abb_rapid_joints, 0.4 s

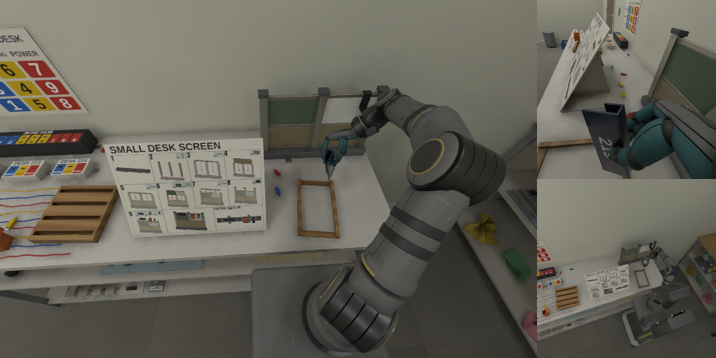R joints 46 38 31 83 19 78 -63, 455 -58 168, -48 22 -85, 62 77 -15, 15, tips 13 23 105, 19 49 106, 4 51 105. Torso joints 581. Base. Camera 13 155 694, 59 -4 -81, -6 -100 0
MoveAbsJ [45.8,37.9,30.9,82.8,19.2,78.3,-63.0], vmax, fine, tool0;
g_MoveTo 14.5;
Set_thumb [12.6,23.0,104.6];
Set_index [18.5,49.3,105.8];
Set_middle [3.7,51.0,104.9];
Set_torso [580.8];
Set_base [0.0,0.0,0.0];

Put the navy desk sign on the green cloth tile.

MoveAbsJ [46.0,38.0,30.8,82.5,19.2,78.6,-63.2], vmax, fine, tool0;
g_MoveTo 0.3;
Set_thumb [14.9,37.2,100.5];
Set_index [17.4,38.7,101.7];
Set_middle [3.8,47.4,103.6];
Set_base [-2.3,51.1,0.0];
